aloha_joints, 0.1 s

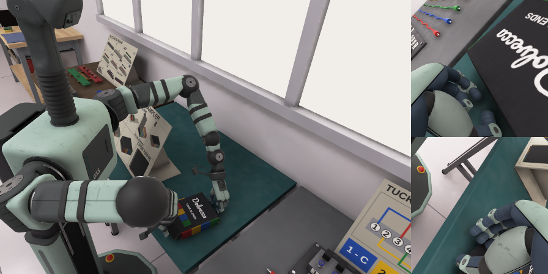R joints 113 9 39 122 11 -4 -118, 312 -10 890, 21 -6 -98, -59 79 -17, 27, tips 13 20 104, 17 59 105, 3 59 105, -10 60 102. L joints 101 42 40 100 8 -8 -80, 472 140 865, -16 -13 -98, -61 79 0, 10, tips 15 -23 90, 15 -55 91, 5 -37 62, -8 -34 56. Torso joints 791. Base. Camera 486 -536 1689, -8 81 -59, 99 14 6
[1.757, 0.727, 0.696, 1.745, 0.144, -0.145, -1.394, 0.12, 0.015, -0.023, 0.090, 0.015, -0.055, 0.091, 0.005, -0.037, 0.062, -0.008, -0.034, 0.056, 1.978, 0.160, 0.676, 2.132, 0.197, -0.067, -2.061, 0.33, 0.013, 0.020, 0.104, 0.017, 0.059, 0.105, 0.003, 0.059, 0.105, -0.010, 0.060, 0.102, 0.791, 0.000, 0.000, 0.000]

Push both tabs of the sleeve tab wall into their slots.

[1.758, 0.728, 0.696, 1.754, 0.143, -0.137, -1.393, 0.12, 0.015, -0.024, 0.090, 0.014, -0.055, 0.092, 0.005, -0.037, 0.063, -0.009, -0.034, 0.056, 1.975, 0.150, 0.681, 2.106, 0.199, -0.086, -2.055, 0.34, 0.013, 0.020, 0.104, 0.017, 0.059, 0.105, 0.003, 0.059, 0.105, -0.011, 0.062, 0.102, 0.791, 0.000, 0.000, 0.000]
